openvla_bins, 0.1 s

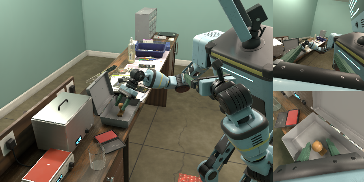R -96 89 1438, -48 87 -1, -66 -36 66, 52. L 236 -56 875, -17 -38 91, 98 -13 13, 110. Camera 816, 0 -88 -47

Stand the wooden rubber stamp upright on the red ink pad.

127 130 128 128 128 128 120 128 128 128 128 128 128 255
